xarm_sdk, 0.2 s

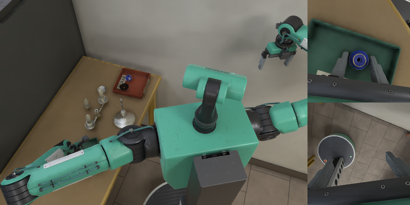R 354 -415 1231, 0 0 -100, 0 -100 0, 110. L 255 466 823, 14 -45 -88, -96 -29 0, 43. Base. Camera -460 257 2207, 58 -9 -81, -17 -98 -1
right.set_servo_cartesian([354.1, -414.7, 1231.3, -180.0, 0.1, 0.0])
right.set_gripper_position(850)
left.set_servo_cartesian([255.2, 466.2, 823.3, -179.8, -28.4, -73.1])
left.set_gripper_position(333)
base.move(0.0, 0.0, 0.0)

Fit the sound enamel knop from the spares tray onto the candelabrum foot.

right.set_servo_cartesian([353.9, -414.8, 1231.4, -180.0, 0.0, 0.0])
left.set_servo_cartesian([254.7, 465.8, 823.6, -179.7, -28.5, -73.2])
left.set_gripper_position(287)
